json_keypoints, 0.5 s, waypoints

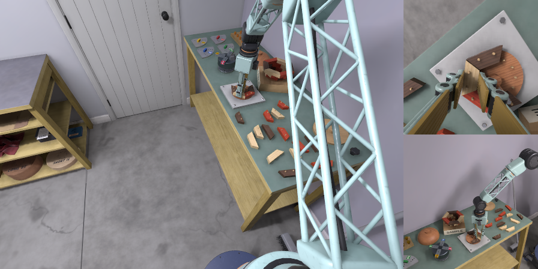R 974 69 65, 0 0 -100, 92 -39 0, 29. Base. Camera 55 217 795, 62 6 -78, 9 -100 0
{"arm": {"points": [973.7, 68.6, 184.9, 951.4, 78.3, 64.9, 996.3, 59.3, 65.0]}, "base": [0.0, 0.0, 0.000]}

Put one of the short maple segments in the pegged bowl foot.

{"arm": {"points": [973.8, 68.7, 171.7, 955.5, 76.7, 51.6, 992.7, 60.9, 51.7]}, "base": [0.0, 0.1, 0.000]}
